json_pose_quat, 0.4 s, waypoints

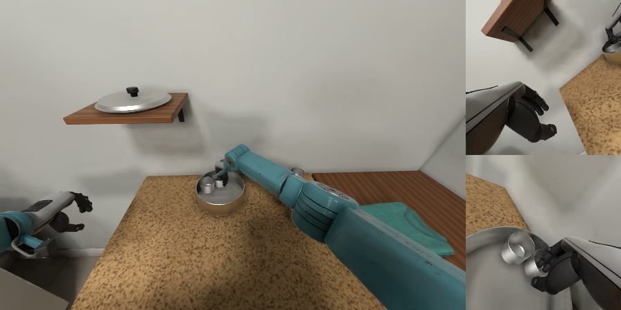R 694 15 822, 2 1 -100, 91 41 2, 21, tips 15 29 125, 21 65 126, 4 64 125. L 459 388 932, 30 4 -95, -95 -12 -30, 31, tips 15 -24 124, 21 -70 126, 4 -70 125. Base. Head -3 35. Camera 178 -4 1325, 81 -4 -58, -5 -100 0
{"right": {"position": [0.694, 0.015, 0.822], "rotation": [0.006, 0.545, 0.838, 0.008], "gripper": 0.021, "thumb": [0.015, 0.029, 0.125], "index": [0.021, 0.065, 0.126], "middle": [0.004, 0.064, 0.125]}, "left": {"position": [0.459, 0.388, 0.932], "rotation": [0.115, -0.742, 0.652, -0.101], "gripper": 0.031, "thumb": [0.015, -0.024, 0.124], "index": [0.021, -0.070, 0.126], "middle": [0.004, -0.070, 0.125]}, "base": [0.000, 0.000, 0.000], "head": [-0.050, 0.618]}

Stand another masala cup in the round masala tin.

{"right": {"position": [0.694, 0.015, 0.843], "thumb": [0.015, 0.028, 0.125], "index": [0.021, 0.064, 0.126], "middle": [0.004, 0.065, 0.125]}, "left": {"index": [0.021, -0.069, 0.126], "middle": [0.004, -0.069, 0.125]}, "head": [-0.048, 0.617]}
